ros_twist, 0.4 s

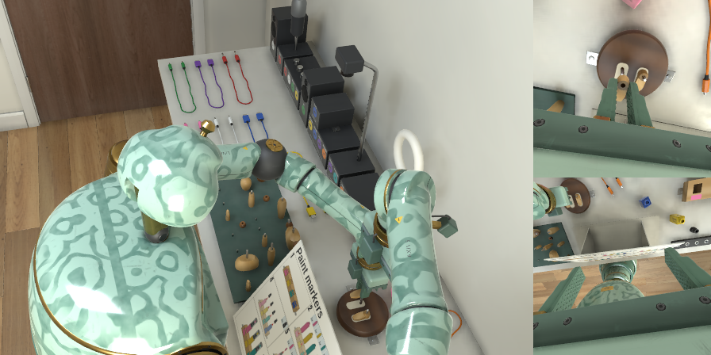R 411 -131 455, 0 0 -100, 0 -100 0, 110. L 533 62 87, 0 0 -100, -7 -100 0, 15. Base. Camera 1 -618 1322, 26 64 -72, 94 -33 4

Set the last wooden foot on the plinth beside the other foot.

right_twist: {linear: {x: 0.000, y: 0.000, z: 0.000}, angular: {x: 0.00, y: 0.00, z: 0.00}}
right_gripper: {position: 0.110}
left_twist: {linear: {x: -0.001, y: 0.002, z: -0.050}, angular: {x: -0.02, y: 0.01, z: 0.00}}
left_gripper: {position: 0.000}
cmd_vel: {linear: {x: 0.000, y: 0.000}, angular: {z: 0.000}}
